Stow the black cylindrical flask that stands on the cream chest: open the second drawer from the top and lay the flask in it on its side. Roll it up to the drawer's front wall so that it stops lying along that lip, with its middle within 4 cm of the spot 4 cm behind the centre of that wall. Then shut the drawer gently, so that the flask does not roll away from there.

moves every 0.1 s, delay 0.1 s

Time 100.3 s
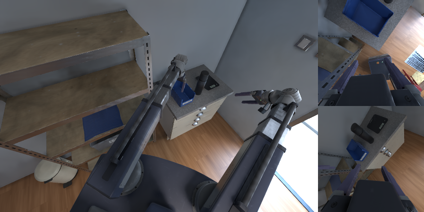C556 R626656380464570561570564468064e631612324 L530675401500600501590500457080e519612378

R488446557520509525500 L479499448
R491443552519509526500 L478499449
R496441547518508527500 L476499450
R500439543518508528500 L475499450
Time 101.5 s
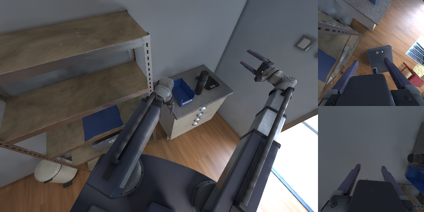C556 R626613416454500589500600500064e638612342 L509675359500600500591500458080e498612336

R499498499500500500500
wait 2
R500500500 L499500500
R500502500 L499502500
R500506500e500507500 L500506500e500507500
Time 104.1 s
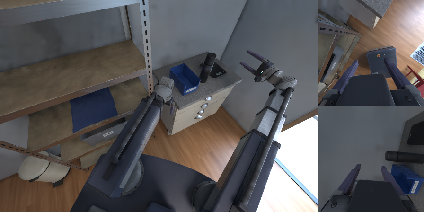C556 R626614416454502589501600498064e638612342 L509675359500600500591500458080e499612337

R499525500e500525500 L499530500e500525500
R499526500e500525500 L499531500e500525500
R500526500e500525500 L499531500e499525500
R500526500e500525500 L500530500e500525500
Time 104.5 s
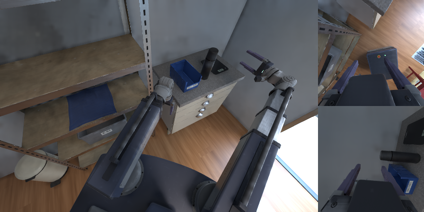C556 R626614416454502589501600498064e638612342 L509675359500600500591500458080e499612337

R500526500e500525500 L500530500e500525500
R499526499e500525499 L500530500e500525500
R499527499e499525499 L500531499e500525499
R499526500e500525500 L500530499e500525499
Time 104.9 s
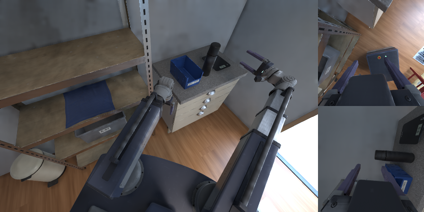C556 R626614416454502589501600498064e638612342 L509675359500600500591500458080e499612337

R500526500e500525500 L499531500e499525500
R500526500e500525500 L499531500e499525500
R500526500e500525500 L499530500e500525500
R499526500e500525500 L500530500e500525500
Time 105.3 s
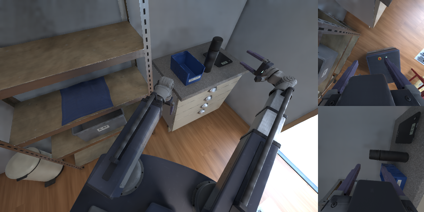C556 R626614416454502589501600498064e638612342 L509675359500600500591500458080e499612336

R499526500e499525500 L500530500e500525500
R499527500e499525500 L500531500e500525500
R500526500e500525500 L500530500e500525500
R500525500e500525500 L500529500e500525500
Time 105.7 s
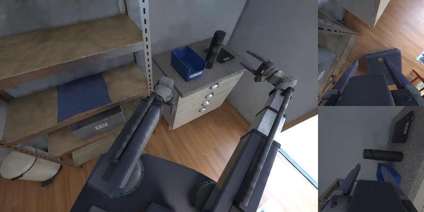C556 R626614416454502589501600498064e638612342 L509675359500600500591500458080e499612337

R500521499e500525499 L500526500e500525500
R499518499e500522499 L499522500e499522500
R499513499e499516500 L499516500e499516500
R499508500e500509500 L499509500e499509500
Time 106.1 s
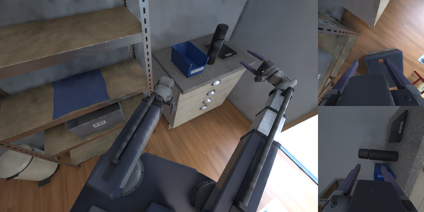C556 R626613416454500589500600500064e638612342 L509675359500600499591500458080e499612337

Re500505500 L500504499e500505499
R500501500 Le500502499
hold
hold
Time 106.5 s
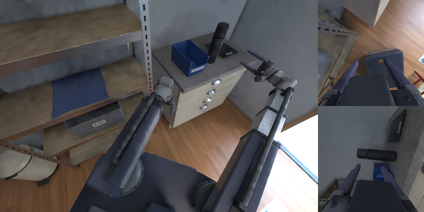C556 R626613416454500589500600500064e638612342 L509675359500600499591500458080e499612336

hold
R499501500 L500502500
R499505500e500506500 L500506500e500506500
R499510500e500511500 L500510500e500511500
R500513500e500514500 L499514500e499514500
R500517500e500518500 L499517500e499518500
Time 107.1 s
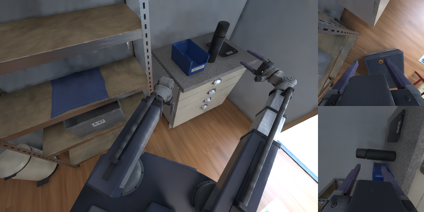C556 R626613416454500589500600500064e638613342 L509675359500600499591500458080e499613337

R500520500e500521500 L499521500e499521500
R500524500e500523500 L500524500e500523500
R500527500e500524500 L500527500e500524500
R499530500e500525500 L500531500e500525500
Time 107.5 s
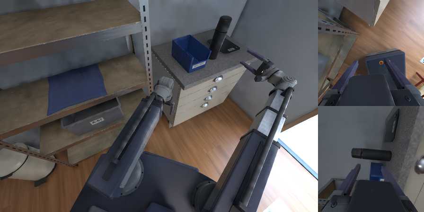C556 R626613416454500589500600500064e638614342 L509675359500600499591500458080e499614337

R499529500e499525500 L500530500e500525500
R499527500e499525500 L500530500e500525500
R500527500e500525500 L500531500e500525500
R500527499e500525500 L500531500e500525500
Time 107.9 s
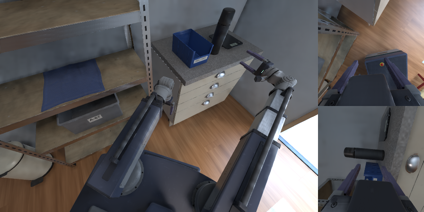C556 R626614416454502589501600498064e638613342 L509675359500600500591500458080e499613337

R500527499e500525499 L500531500e499525500
R500526500e500525500 L499531500e499525500
R500525500e500525500 L499530500e499525500
R499526500e499525500 L500531500e500525500
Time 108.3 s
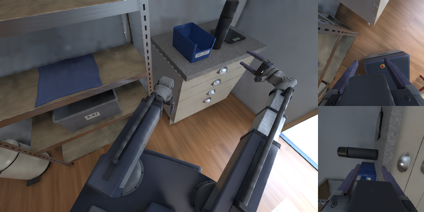C556 R626614416454502589501600498064e638613342 L509675359500600500591500458080e499613337

R499526500e499525500 L500531500e500525500
R499527500e499525500 L500531500e500525500
R500527500e500525500 L499531500e499525499
R500527500e500525500 L500532500e500525499
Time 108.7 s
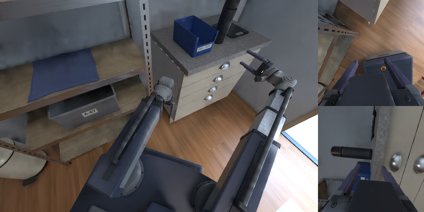C556 R626614416454502589501600498064e638614342 L509675359500600500591500458080e499614337

R500525500e500525500 L500530500e500525499
R500525500e500525500 L500531499e500525499
R499526499e500525499 L500531499e499525499
R499527499e500525499 L500531500e499525500
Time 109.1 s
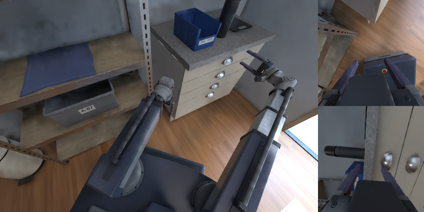C556 R626614416454502589501600499064e638614342 L509675359500600500591500458080e499614336

R500527500e500525500 L500531500e500525500
R500526500e500525500 L499531500e499525500
R500526500e500525500 L499530500e499525500
R499525500e499525500 L500530500e500525500
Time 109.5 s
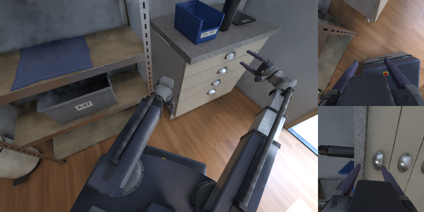C556 R626614416454502589501600498064e638613342 L509675359500600500591500458080e499613337

R500526500e500525500 L500531500e500525500
R500527500e500525500 L500531500e500525500
R500528500e500525500 L500532500e500525500
R499527500e500525500 L500531500e500525500
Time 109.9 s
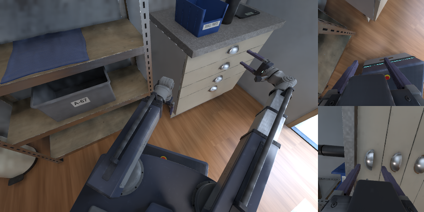C556 R626614416454502589501600498064e638613342 L509675359500600500591500458080e499613337

R499525500e499525500 L500530500e500525500
R500526500e500525500 L500531500e499525500
R500525500e500525500 L500530500e499525500
R500526500e500525500 L500530500e499525500
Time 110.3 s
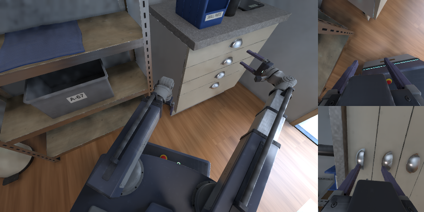C556 R626614416454502589501600498064e638613342 L509675359500600500591500458080e499613337

R499524500e500525500 L500529500e499525500
R500523500e500525500 L499527500e499525500
R500519500e500523499 L499523500e499523500
R500515499e500518499 L500517500e500518500
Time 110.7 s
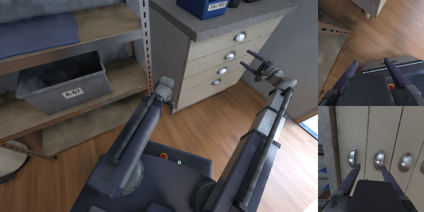C556 R626613416454501589500600499064e638613342 L509675359500600499591500458080e499613337

R499509499e499512499 L500511500e500512500
R500505500e500506500 L500506500e500506500
R500502500
hold
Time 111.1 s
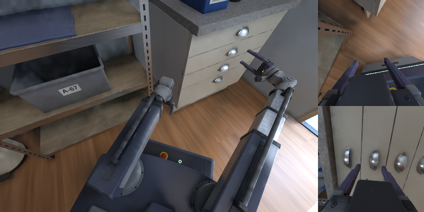C556 R626613416454500589500600500064e638612342 L509675359500600499591500458080e499612337

hold
hold
R495502506499500499500
R489504514498500499500
R483506523497500499500
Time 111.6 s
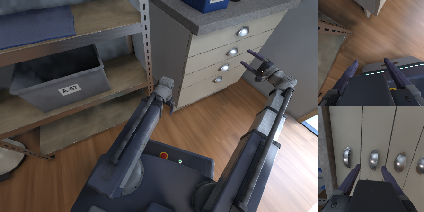C556 R625613417454501589501600499064e637612344 L509675359500600500591500458080e499612337

R482506527497500499500
R482503529
R483501528
R488499522
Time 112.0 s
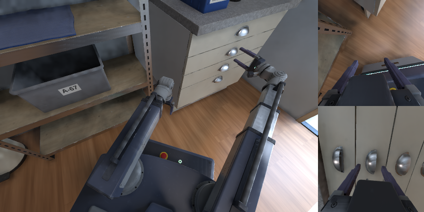C556 R618615427454504589502600496064e631612353 L509675359500600500591500458080e499612337

R492499515
R496499508
hold
R500499500
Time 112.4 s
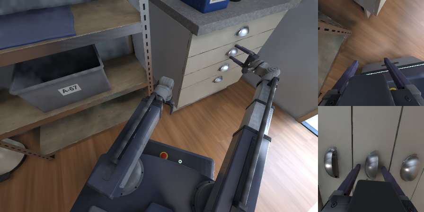C556 R615615433454504589502600496064e630612357 L509675359500600499591500458080e499612337

R500499499500500500460
R500499499500500500460
R500499500500500500460
R500499500500500500460
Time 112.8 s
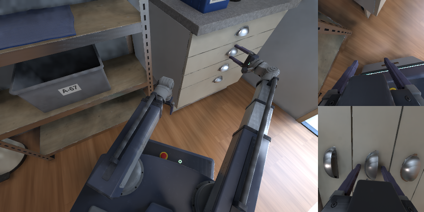C556 R615615433454504589502600496054e630612357 L509675359500600499591500458080e499612337

R500499500500500500460
R500499500500500500460
R500499500500500499465
hold
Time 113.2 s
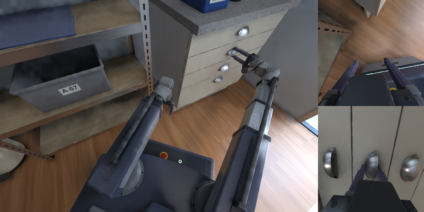C556 R615615433454505589502600496034e630612357 L509675359500600499591500458080e499612337

R500499499
R503499494
R507499487
R512499476
R517499467
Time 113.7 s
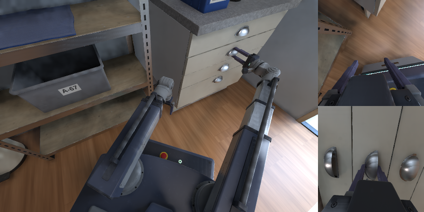C556 R616615430454505589502600496034e631612354 L509675359500600499591500458080e499612337

R521499458
R524499454
R525499451
R525499451
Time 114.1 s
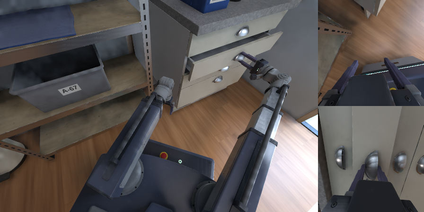C556 R624615415454504588502600496034e638612339 L509675359500600499591500458080e499612337

R526499451
R525499452500501500500
R525499452
R525499452
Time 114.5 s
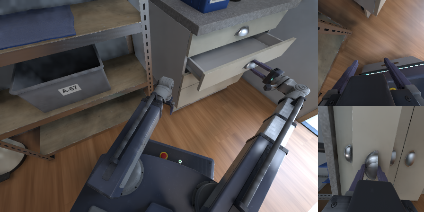C556 R634615397453504588502600496034e645612323 L509675359500600499591500458080e499612337

R525499452
R525499452
R525499453
R524499454
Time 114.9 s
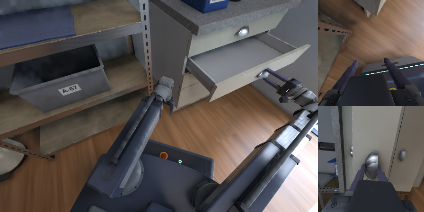C556 R643615378453504588502600496034e652612307 L509675359500600499591500458080e499612337

R522499459
R519499465
R514499474
R510499481500501500516
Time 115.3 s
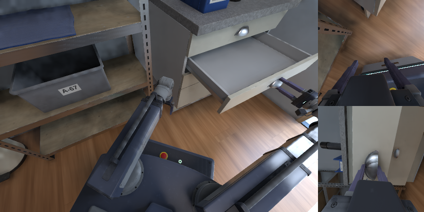C556 R651615363453504588502600496034e659612296 L509675359500600499591500458080e499612337

R505499491
hold
hold
R500499500
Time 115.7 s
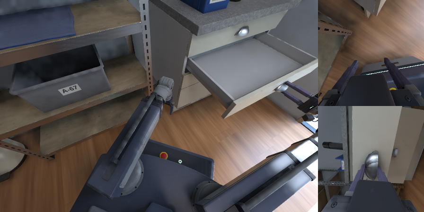C556 R653615359454504588502600496040e660612294 L509675359500600500591500458080e499612337

hold
R500499499500500500531
R502499496
R504499491
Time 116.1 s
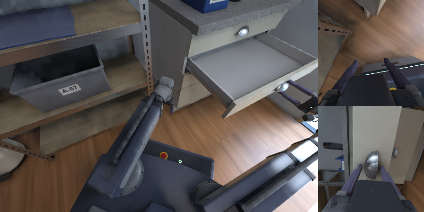C556 R653615359454504589502600496063e660612293 L509675359500600500591500458080e499612337

R507499485
R509499481
R509499482
R507499487
